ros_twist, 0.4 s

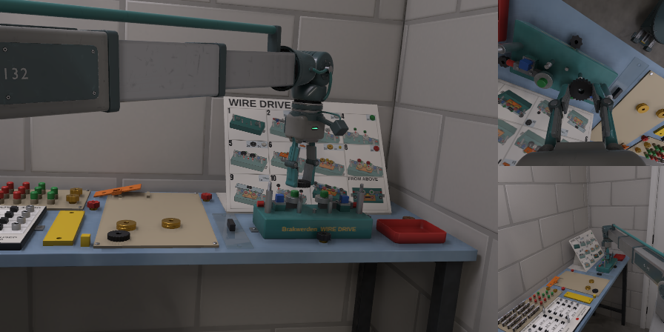R 588 -626 113, 0 1 -100, -50 87 0, 38. Base. Camera -416 -306 331, 96 -20 -19, -19 -98 6

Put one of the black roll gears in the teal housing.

twist: {linear: {x: 0.000, y: -0.002, z: -0.015}, angular: {x: 0.00, y: 0.01, z: 0.00}}
gripper: {position: 0.032}
cmd_vel: {linear: {x: 0.000, y: 0.000}, angular: {z: 0.000}}
